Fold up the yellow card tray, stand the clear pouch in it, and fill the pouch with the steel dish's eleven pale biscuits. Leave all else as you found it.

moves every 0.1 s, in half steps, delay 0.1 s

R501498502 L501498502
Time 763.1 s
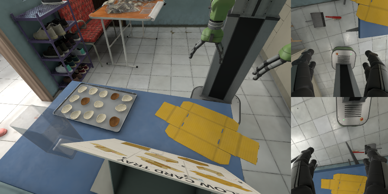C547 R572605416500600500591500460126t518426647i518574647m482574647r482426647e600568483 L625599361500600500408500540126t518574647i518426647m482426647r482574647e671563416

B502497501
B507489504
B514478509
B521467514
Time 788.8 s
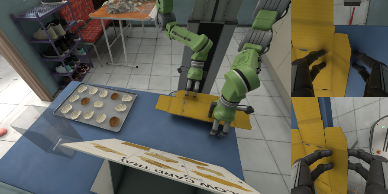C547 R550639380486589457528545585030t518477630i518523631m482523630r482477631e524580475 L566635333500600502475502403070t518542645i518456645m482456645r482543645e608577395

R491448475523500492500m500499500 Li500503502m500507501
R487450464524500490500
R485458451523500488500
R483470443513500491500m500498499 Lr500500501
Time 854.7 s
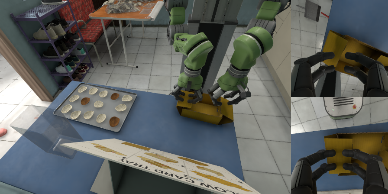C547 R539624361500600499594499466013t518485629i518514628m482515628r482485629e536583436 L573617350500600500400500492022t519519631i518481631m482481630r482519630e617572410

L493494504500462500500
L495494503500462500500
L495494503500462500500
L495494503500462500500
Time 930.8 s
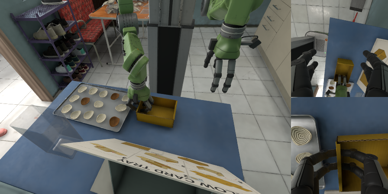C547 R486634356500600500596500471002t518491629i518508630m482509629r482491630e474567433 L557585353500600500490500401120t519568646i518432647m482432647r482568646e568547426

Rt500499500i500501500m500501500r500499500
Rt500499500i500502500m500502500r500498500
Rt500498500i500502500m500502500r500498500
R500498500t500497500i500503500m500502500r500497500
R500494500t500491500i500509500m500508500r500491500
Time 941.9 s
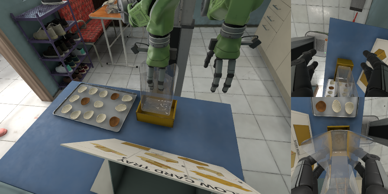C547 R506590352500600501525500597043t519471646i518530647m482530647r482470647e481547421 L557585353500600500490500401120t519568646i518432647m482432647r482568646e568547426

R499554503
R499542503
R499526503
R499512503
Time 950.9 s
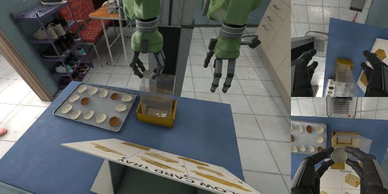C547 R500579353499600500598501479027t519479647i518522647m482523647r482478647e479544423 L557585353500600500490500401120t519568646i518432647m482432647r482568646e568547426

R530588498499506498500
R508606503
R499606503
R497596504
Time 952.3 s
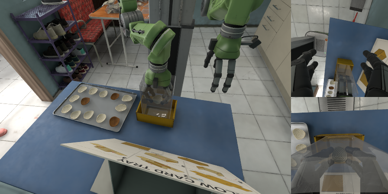C547 R506611352500600500597500474028t519478647i518523647m482524647r482477647e480562424 L557585353500600500490500401120t519568646i518432647m482432647r482568646e568547426

Rt500497500i500503500m500503500r500497500
Rt500494500i500506500m500506500r500494500
Rt500491500i500508500m500508500r500492500
Rm500505500
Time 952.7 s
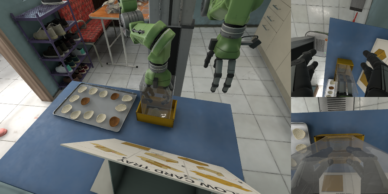C547 R506611352500600500597500474036t519474647i518526647m482527647r482474647e480562424 L557585353500600500490500401120t519568646i518432647m482432647r482568646e568547426

hold
Rt500499500
hold
hold
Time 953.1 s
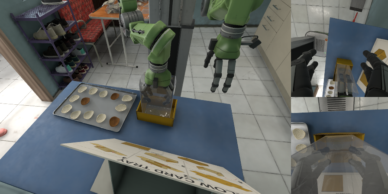C547 R506611352500600500597500474049t519467647i518532647m482532647r482468647e480562424 L557585353500600500490500401120t519568646i518432647m482432647r482568646e568547426

hold
hold
hold
hold
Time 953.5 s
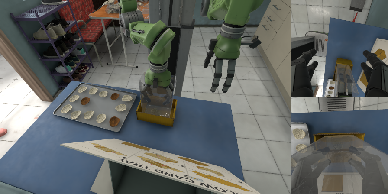C547 R506611352500600500597500474049t519467647i518532647m482532647r482468647e480562424 L557585353500600500490500401120t519568646i518432647m482432647r482568646e568547426

hold
hold
hold
Rt500502500i500498500m500498500r500502500
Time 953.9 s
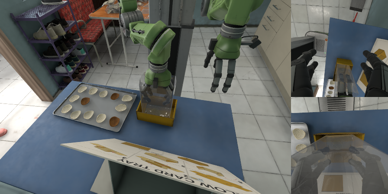C547 R506611352500600500597500474049t519467647i518532647m482532647r482468647e480562424 L557585353500600500490500401120t519568646i518432647m482432647r482568646e568547426

R499496503t500508500i500492500m500494500r500508500
Rt500511500i500493500r500506500
R501494502t500506500i500494500m500494500r500506500
R500490500t500504500i500495500m500494500r500505500
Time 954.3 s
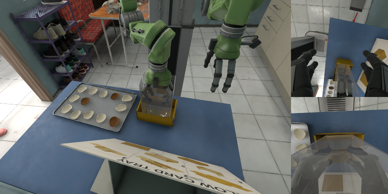C547 R506611353500600500597500474036t519474647i518527647m482528647r482473647e480562424 L557585353500600500490500401120t519568646i518432647m482432647r482568646e568547426

R498476501t500506498i500491498m500491498r500509498
R499434503t500516494i500478492m500478492r500522492
R499394503t500499500i500499500m500499500r500501500
R498382501t500494502i500506502r500494502
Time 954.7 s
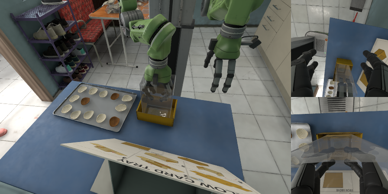C547 R506604352500600500597500474015t519484645i518515644m482516645r482484645e481560423 L557585353500600500490500401120t519568646i518432647m482432647r482568646e568547426

R496390502
R475410500
R428440497
R390468492m500501500
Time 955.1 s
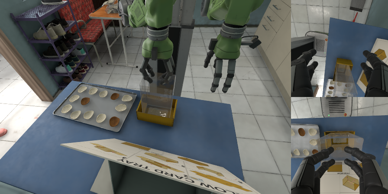C547 R504582352500600499597500474026t519479647i518521646m482520646r482479646e481548421 L557585353500600500490500401120t519568646i518432647m482432647r482568646e568547426

R371488491
R369508492500502500500
R374532492
R385558493
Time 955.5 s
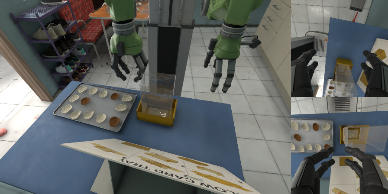C547 R479578350501600500596499474027t519478647i518521646m482521647r482479646e474543422 L557585353500600500490500401120t519568646i518432647m482432647r482568646e568547426

R401586493499502503500
R428582497
R464546501
R491512500
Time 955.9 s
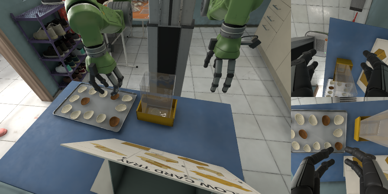C547 R458593349501600500596499472027t519478647i518521646m482521647r482479646e468552422 L557585353500600500490500401120t519568646i518432647m482432647r482568646e568547426

hold
hold
hold
R468546499t500498500i500503500m500503500r500497500
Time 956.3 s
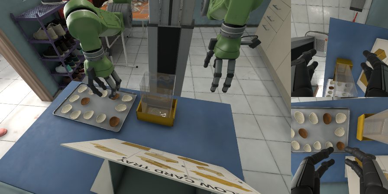C547 R457595348500600500596500472027t519478647i518521646m482521647r482479646e468553422 L557585354500600500490500401120t519568646i518432647m482432647r482568646e568547426

R436590498t500492500i500509500m500508500r500492500
R421612496500502500500t500491500i500510500m500509500r500491500
R427612495m500507500r500493500
R450604499
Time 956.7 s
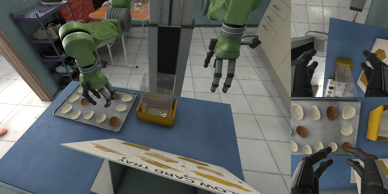C547 R447610348500600501596500472040t519472647i518528646m482528647r482472647e465558421 L557585353500600500490500401120t519568646i518432647m482432647r482568646e568547426

R476588501
R492556502
R498526501
R501508502
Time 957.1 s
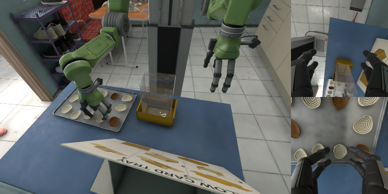C547 R440628347500600501596500472046t519469647i518531646m482531647r482469647e463561420 L557585353500600500490500401120t519568646i518432647m482432647r482568646e568547426

hold
hold
R498500501
R500502500t500503500i500497500m500497500r500503500
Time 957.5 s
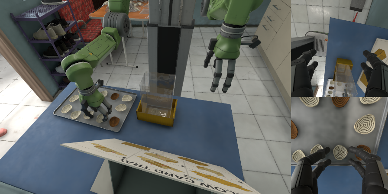C547 R440630347500600500596500472047t519469647i518531646m482531647r482469647e463561421 L557585353500600500490500401120t519568646i518432647m482432647r482568646e568547426

R504516503t500505500i500495500m500495500r500505500
R506530503t500505500m500495500
R505524502t500505500i500495500m500495500r500505500
R503510501t500505500i500495500m500495500r500505500
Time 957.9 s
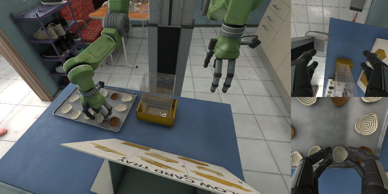C547 R440633347500600500596500472038t519473647i518528646m482527647r482473647e464562420 L557585353500600500490500401120t519568646i518432647m482432647r482568646e568547426

Rt500505500i500495500m500495500r500505500
Rt500505500i500495500m500495500r500505500
Rt500501500i500495500m500499500r500501500
Rt500502499i500497499m500496499r500504499
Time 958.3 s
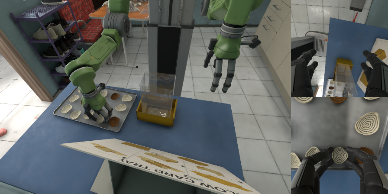C547 R441634347500600500596500472029t519479647i518523647m482524647r482477647e464562420 L557585353500600500490500401120t519568646i518432647m482432647r482568646e568547426

hold
R499498503t500503499
R499486503r500503499
R501466502
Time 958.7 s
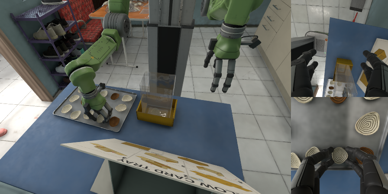C547 R441634347500600500596500472028t519479646i518523646m482523647r482477647e464562420 L557585353500600500490500401120t519568646i518432647m482432647r482568646e568547426

R508434503
R520408503
R541394505
R558390508
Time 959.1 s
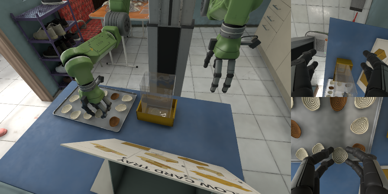C547 R442622347500600499596500472028t519479646i518523646m482523647r482477646e464561422 L557585353500600500490500401120t519568646i518432647m482432647r482568646e568547426

R567392508
R571394506
R572394507
R573396507502498499500
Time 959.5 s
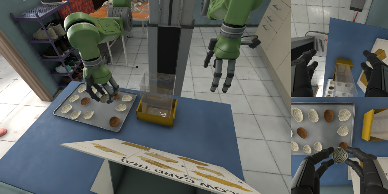C547 R455600349499600499596500472028t519479646i518523646m482523647r482477646e468556423 L557585353500600500490500401120t519568646i518432647m482432647r482568646e568547426

R583408508
R593426510
R599452511
R603474511
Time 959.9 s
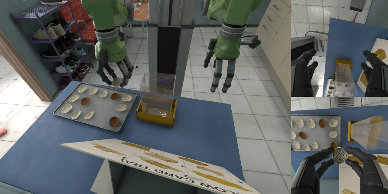C547 R472581350499600499596500472028t519479646i518523646m482523647r482477646e472547422 L557585353500600500490500401120t519568646i518432647m482432647r482568646e568547426

R606492512
R604500513
R597514512501498497500
R587530511
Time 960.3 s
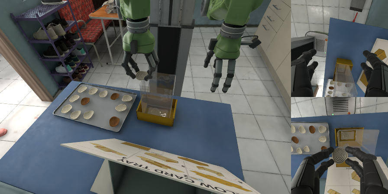C547 R494578352499600500596501472028t519479646i518523646m482523647r482477646e478543422 L557585353500600500490500401120t519568646i518432647m482432647r482568646e568547426

R556560507
R522588504
R502602504
R497600504
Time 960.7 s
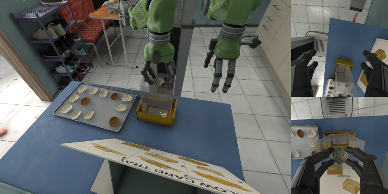C547 R506590353499600500596501473028t519479646i518523646m482523647r482477646e482553421 L557585353500600500490500401120t519568646i518432647m482432647r482568646e568547426

R496590502
R497574504
R497542504
hold
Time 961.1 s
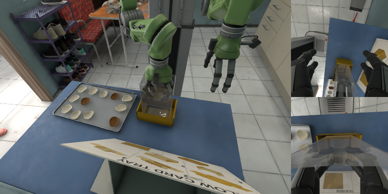C547 R506609353500600501596501473028t519479646i518523646m482523647r482477646e481561424 L557585353500600500490500401120t519568646i518432647m482432647r482568646e568547426

R498500501
hold
hold
hold
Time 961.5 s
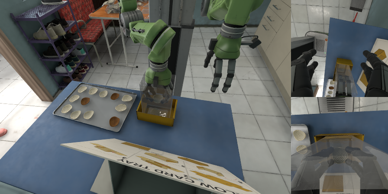C547 R506611353500600500596500473028t519479646i518523646m482523647r482477646e480562425 L557585353500600500490500401120t519568646i518432647m482432647r482568646e568547426

hold
hold
hold
hold
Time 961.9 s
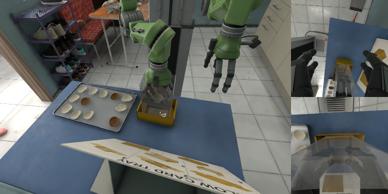C547 R506611353500600500596500473028t519479646i518523646m482523647r482477646e480562425 L557585353500600500490500401120t519568646i518432647m482432647r482568646e568547426

hold
hold
hold
hold
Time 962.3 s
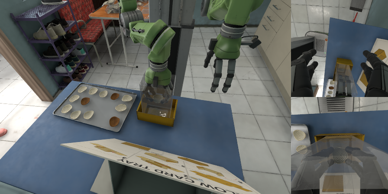C547 R506611353500600500596500473028t519479646i518523646m482523647r482477646e480562425 L557585353500600500490500401120t519568646i518432647m482432647r482568646e568547426

hold
hold
hold
hold
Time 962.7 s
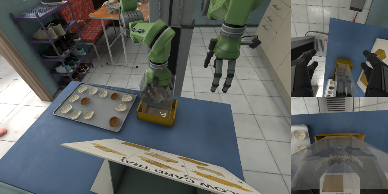C547 R506611353500600500596500473028t519479646i518523646m482523647r482477646e480562425 L557585353500600500490500401120t519568646i518432647m482432647r482568646e568547426

hold
hold
hold
hold
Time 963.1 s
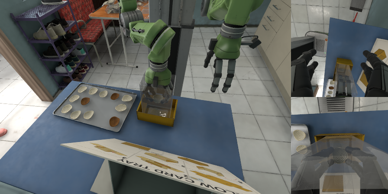C547 R506611353500600500596500473028t519479646i518523646m482523647r482477646e480562425 L557585353500600500490500401120t519568646i518432647m482432647r482568646e568547426

hold
hold
hold
hold
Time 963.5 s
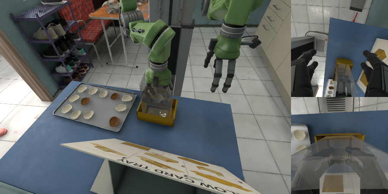C547 R506611353500600500596500473028t519479646i518523646m482523647r482477646e480562425 L557585353500600500490500401120t519568646i518432647m482432647r482568646e568547426

hold
hold
hold
hold
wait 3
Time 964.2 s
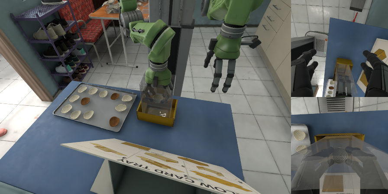C547 R506611353500600500596500473028t519479646i518523646m482523647r482477646e480562425 L557585353500600500490500401120t519568646i518432647m482432647r482568646e568547426

hold
hold
hold
hold
